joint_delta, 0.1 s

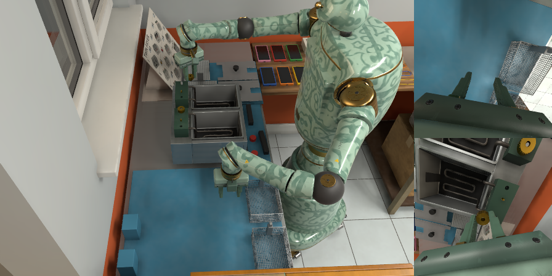R joints 81 16 -55 64 117 -141 -27, 588 -154 243, 0 0 -100, 86 50 0, 27. L joints 72 63 -76 100 111 -103 -20, 458 361 133, 0 0 -100, -100 -2 0, 50. Torso joints 369. Base. Camera 553 1066 1226, -2 -66 -75, -100 4 -1

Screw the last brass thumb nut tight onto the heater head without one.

R502491508476484504480473 L500500500500500500500500 B500500500
